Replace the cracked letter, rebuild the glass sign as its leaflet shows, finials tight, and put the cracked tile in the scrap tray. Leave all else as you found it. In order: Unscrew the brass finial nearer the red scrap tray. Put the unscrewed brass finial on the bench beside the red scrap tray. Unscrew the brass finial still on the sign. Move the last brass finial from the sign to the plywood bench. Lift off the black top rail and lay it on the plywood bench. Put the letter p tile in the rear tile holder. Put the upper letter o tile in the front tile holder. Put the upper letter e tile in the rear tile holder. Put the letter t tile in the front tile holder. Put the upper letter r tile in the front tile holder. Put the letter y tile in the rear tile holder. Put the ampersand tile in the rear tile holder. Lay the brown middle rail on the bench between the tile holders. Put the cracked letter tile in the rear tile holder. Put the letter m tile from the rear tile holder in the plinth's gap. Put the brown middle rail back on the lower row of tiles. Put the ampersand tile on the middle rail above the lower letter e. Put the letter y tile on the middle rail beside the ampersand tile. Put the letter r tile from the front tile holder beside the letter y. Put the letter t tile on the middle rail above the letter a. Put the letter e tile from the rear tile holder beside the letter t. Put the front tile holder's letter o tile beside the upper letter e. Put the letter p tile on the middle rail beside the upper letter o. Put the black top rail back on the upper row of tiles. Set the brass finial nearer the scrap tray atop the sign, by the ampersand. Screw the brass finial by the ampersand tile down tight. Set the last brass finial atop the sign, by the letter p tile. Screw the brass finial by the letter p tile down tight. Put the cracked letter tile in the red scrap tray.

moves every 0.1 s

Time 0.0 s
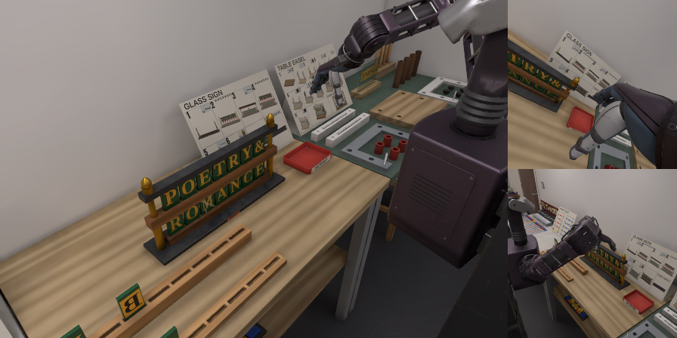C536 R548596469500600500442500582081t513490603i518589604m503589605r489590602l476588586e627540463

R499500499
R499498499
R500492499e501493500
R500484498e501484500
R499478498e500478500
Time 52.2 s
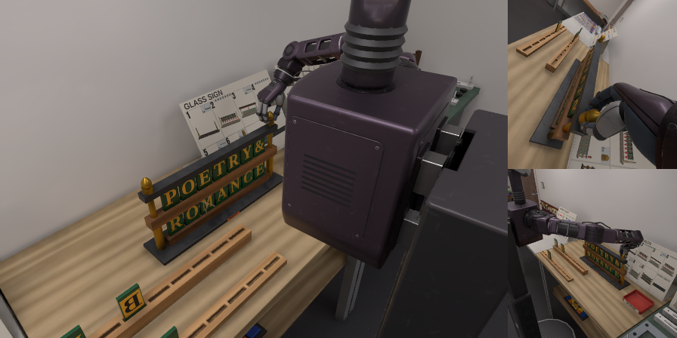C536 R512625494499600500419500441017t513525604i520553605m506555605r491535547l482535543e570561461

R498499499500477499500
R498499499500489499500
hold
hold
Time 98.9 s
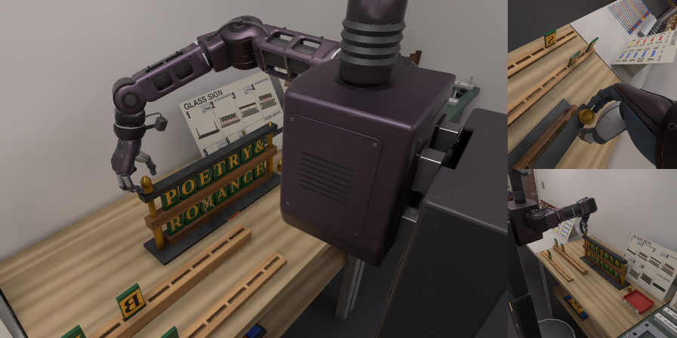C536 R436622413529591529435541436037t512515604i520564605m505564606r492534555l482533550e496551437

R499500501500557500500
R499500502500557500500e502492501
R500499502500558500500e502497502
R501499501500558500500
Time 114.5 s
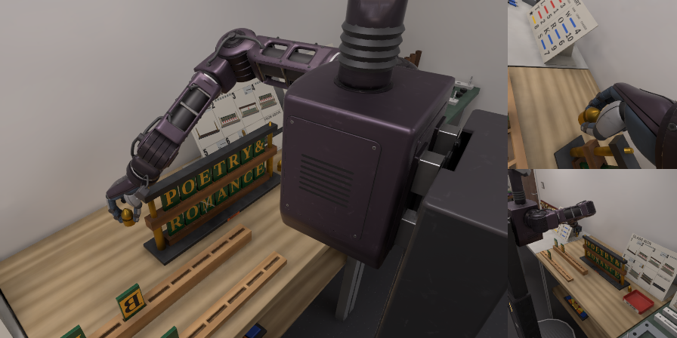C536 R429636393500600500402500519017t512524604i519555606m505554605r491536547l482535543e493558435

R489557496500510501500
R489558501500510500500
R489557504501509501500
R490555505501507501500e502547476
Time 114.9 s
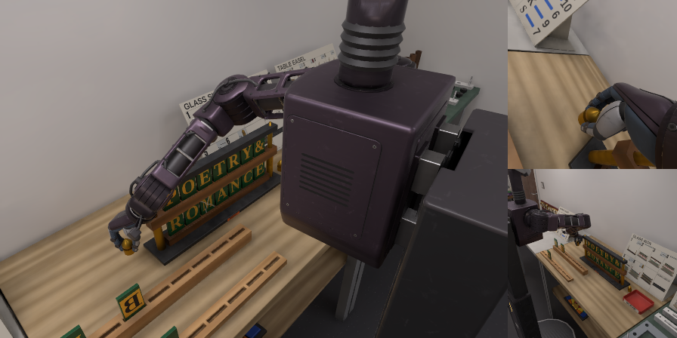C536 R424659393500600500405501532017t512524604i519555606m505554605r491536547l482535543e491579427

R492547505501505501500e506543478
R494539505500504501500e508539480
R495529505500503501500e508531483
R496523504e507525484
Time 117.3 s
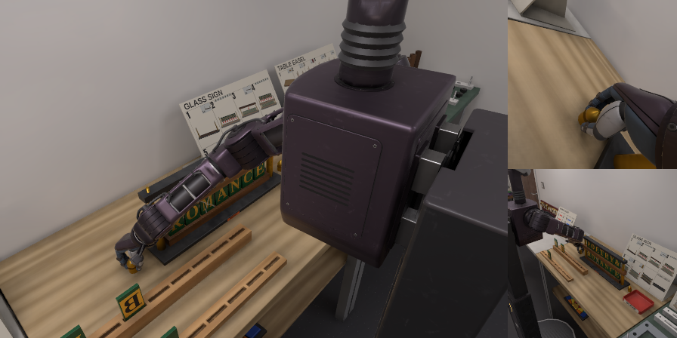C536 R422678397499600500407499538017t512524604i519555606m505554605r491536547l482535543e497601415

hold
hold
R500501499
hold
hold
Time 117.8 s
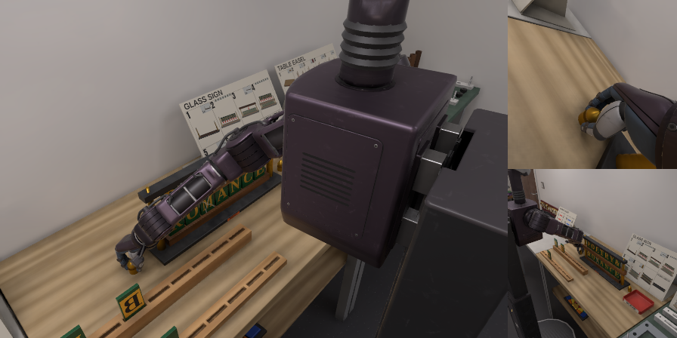C536 R422679397499600500408499538018t512524604i519555606m505554605r491536547l482535543e497602414

Rt503516495i499491498m500492497
Rt500499500i500499500m500499500
Rt500498500i500502500m500502500e503504499
Rt499496500i499504500m500504500
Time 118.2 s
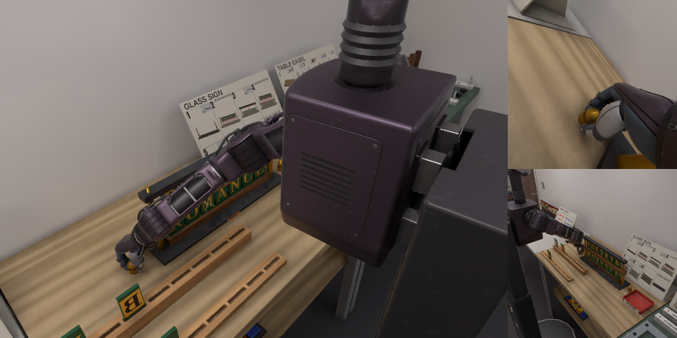C536 R421679397499600500407499538022t513521604i519557606m505555605r491536547l482535543e498603414

Rt500492500i499511499m500511500r500500501l500500501
Rt500485500i500515499m500516500r501497503l501498502
Rt500489500i501511499m500512500r500498505l500498504
Rt500494500i501505500m500506500r500499503l500499503
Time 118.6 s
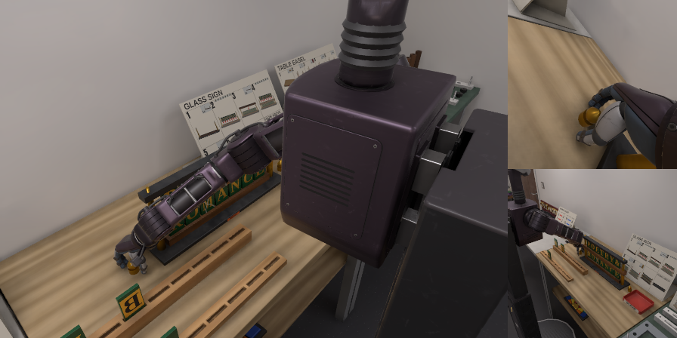C536 R422679397499600500408499538049t512509605i519570605m505570605r492533551l482533546e498603414

Ri501500500r500500502l500500502
Rr500500502l501500501
Rm500499500l501500501
Rr500500502l500500501
Rr500500502l500500501e503504499
Rl500500501
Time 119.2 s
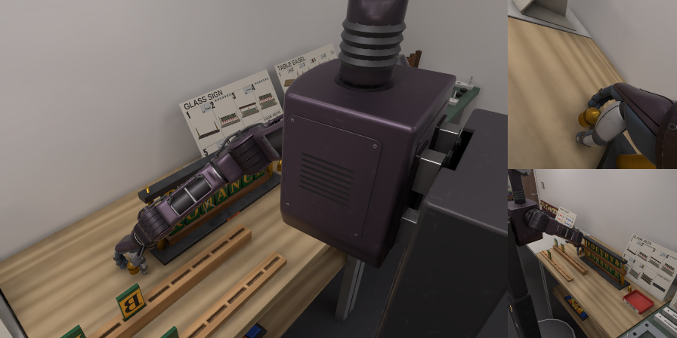C536 R422679397499600500408499538049t512508605i520570606m505569605r492534554l482533548e498604414

R501495499r500500502l500500501e505504502
R501487499l500500501e505501507
R500481500l500500501
R500478500
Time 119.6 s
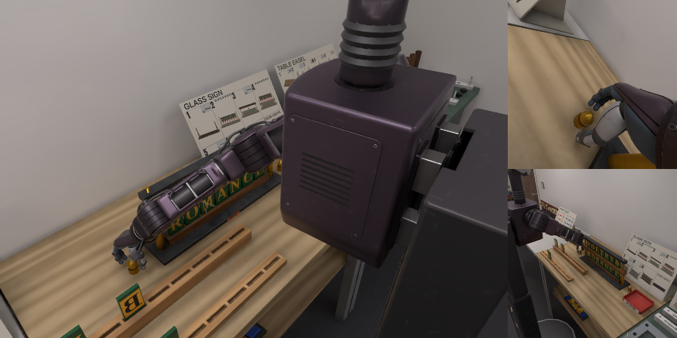C536 R422674397499600500408499538049t512508605i520570606m505569605r492534556l482533549e500604416

R500480499l501500501
R500484499
R500491499
hold
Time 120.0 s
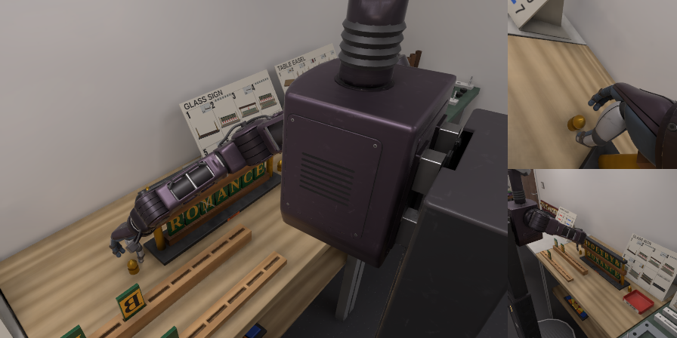C536 R422669397499600500408499538049t512508605i520570606m505569605r492534556l482533550e500602420

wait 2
Ri500501500
Rt500496500i499506500m500503500r500500503l500500501
Rt500489500i499513500m499510500r500500519l501498511
Rt500484499i498515499m498516500r498520541l499507531
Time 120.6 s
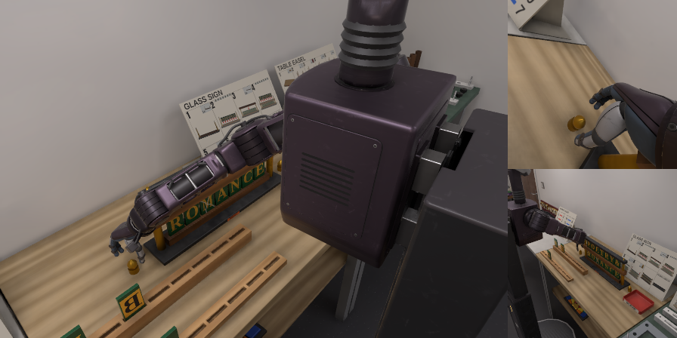C536 R422669397499600500408499538063t512502605i519579606m505575606r492532567l483531557e500602420

Rt500485499i498513499m498517500r497547543l495534539
Rr497551526l493555524
R501499499r500539506l493546506
Ri500501500r501516498l499522496
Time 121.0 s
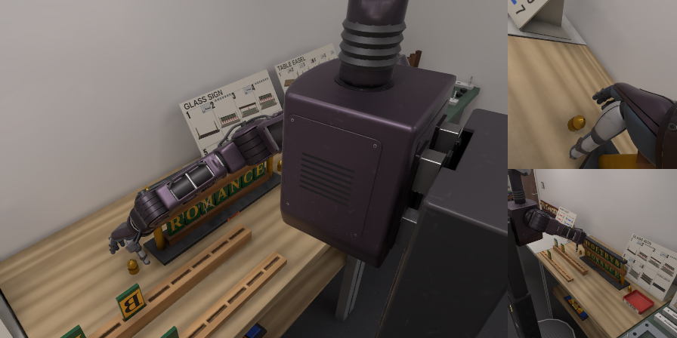C536 R422668397499600500408499538081t512490603i518589604m503589606r489585603l476582589e500602420

Rr501508499l500508496
Rl501504498
hold
R503493497t500516501i500488501m500488499r500488500l500493504
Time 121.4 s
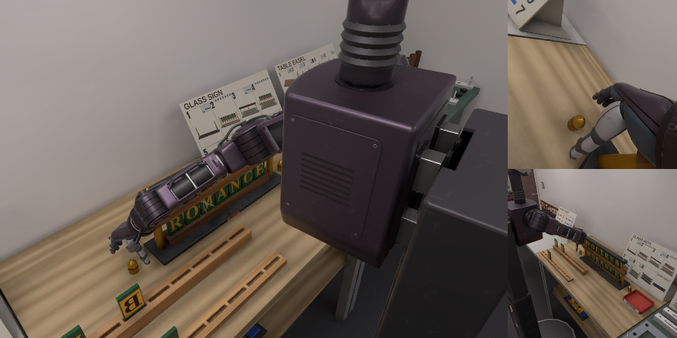C536 R422668397499600500408499538081t512490603i518589604m503589606r490590602l476587586e500602420

R508481493r500488500
R514466489499501500500t500514500i500487500m500489499r500489499l501491504
R519456487t500511500i500489500m500488500r500489500l501491503e505486522
R523449487499501500500t500506500i500489500m500488501r500488500l500491502e504482523
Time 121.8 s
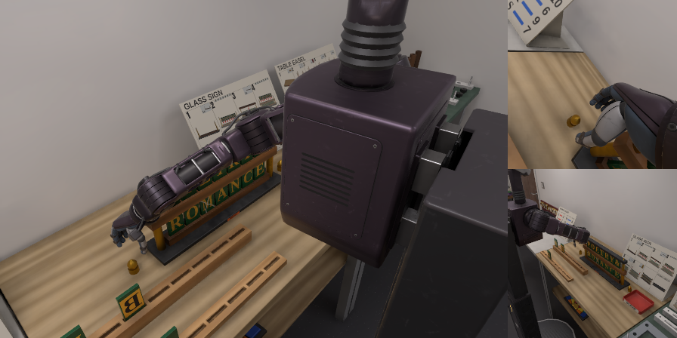C536 R428654393498600499408499539051t512509604i518571605m503573605r490573602l477575591e502599426

R525446489499501500500t500506500i500495500m500495500r500495500l500493501e500471525
R527444491499502500500i500496500m500495500r500495500l500496500e494455526
R529445494499502500500t501508500i500497500m500499500l500497500e491440526
R530446497498502500500t500501500i500498500m500497500e492427524
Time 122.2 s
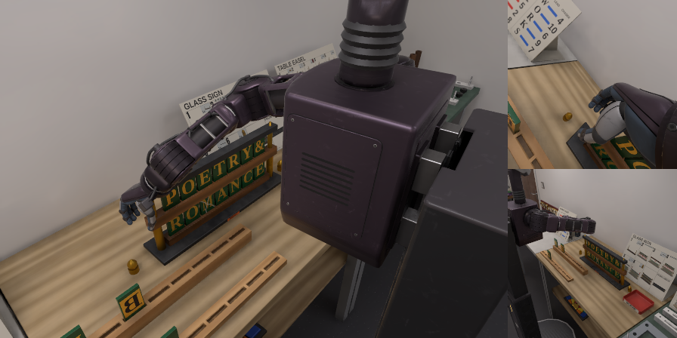C536 R439632390496600497409498541038t513515604i518565605m503567605r490567602l477569592e501583436

R532446501498503499500t501511498i500493499m500497499e497422520
R533447504498503499500t500497500i500501500m500499500
R534447508498503499500
R534449512498503500500e521412507
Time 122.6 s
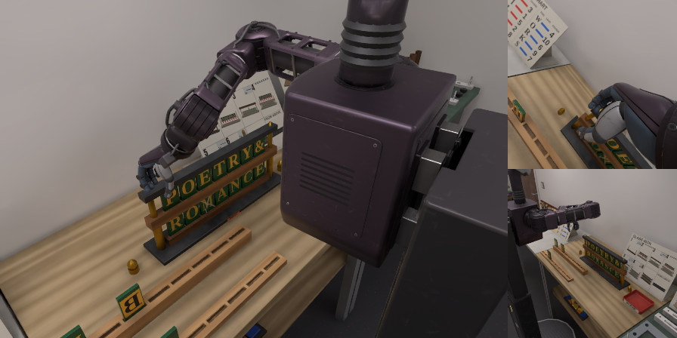C536 R452611393496600494411499545038t513515604i518565605m503566605r490566602l477568592e503556444

R536451517498503500500i500501500e531401501
R537454522498504500500e545413500
R537457526497504500500e558440507
R537462533497505500500e568465515
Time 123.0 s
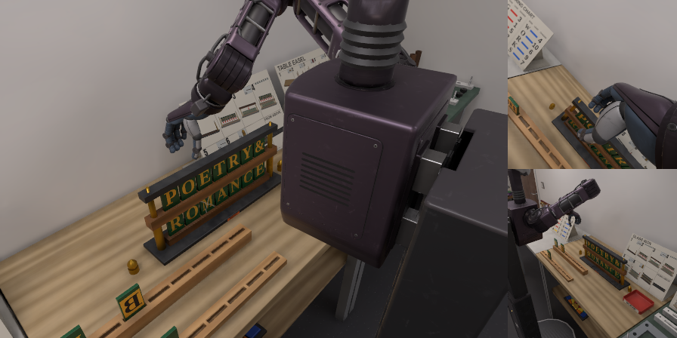C536 R466593402494599491413499549040t513513604i518566605m503566605r490566602l477568592e519523446

R536469539497505500500e575490522
R533479546497505501500e578511525
R528491551497504501500
R521505552497504501500
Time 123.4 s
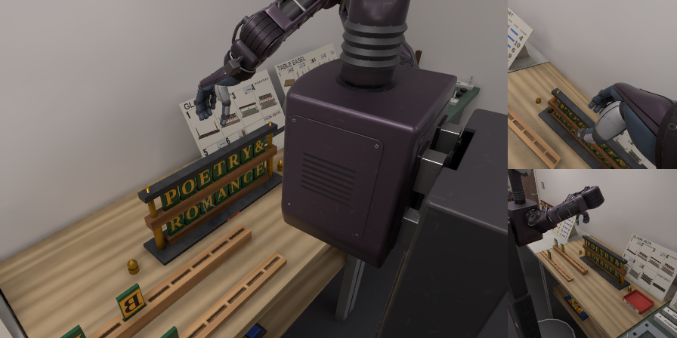C536 R479586422491599487416500555040t513513604i518566605m503566605r490566602l477568592e550525456

R513520551498504501500
R504532548499504501500
R496540543499503501500e517537508
R491546537499503501500
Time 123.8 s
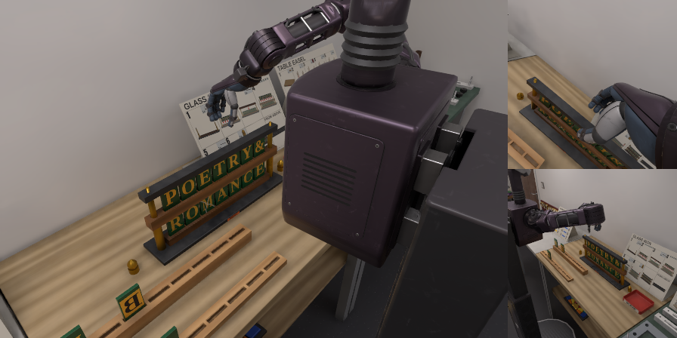C536 R480599441489598484419500558040t513513604i518566605m503566605r490566602l477568592e564540460

R488550533499503501500e494532506
R486546526e489527505
R487540519500501501500e487520504
R488531513500501501500e488515503
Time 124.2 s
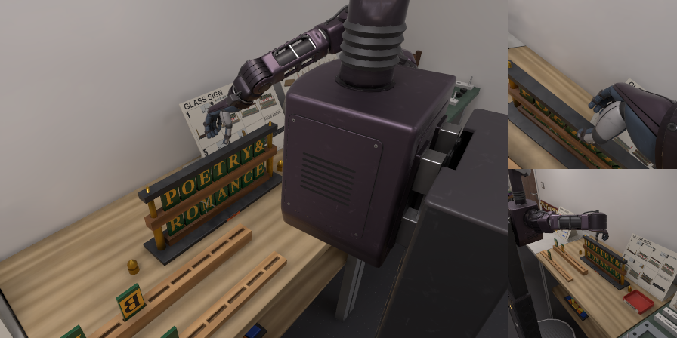C536 R475617451488598483420501560040t513513604i518566605m503566605r490566602l477568592e561550462

R490525508e488511502
R492517505500501501500
R496508502
hold
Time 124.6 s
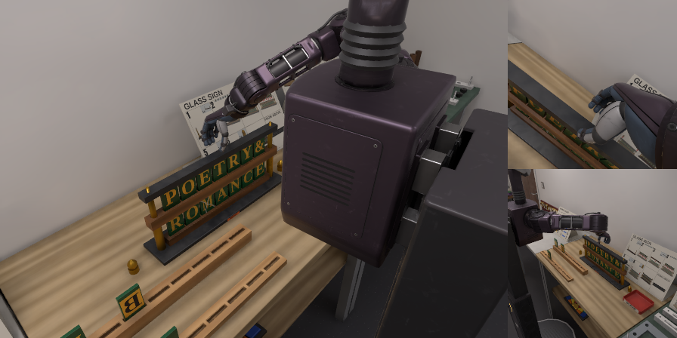C536 R473623454487598483421500561040t513513604i518566605m503566605r490566602l477568592e557554463

hold
R500499498
hold
R499499498
hold
R499499498
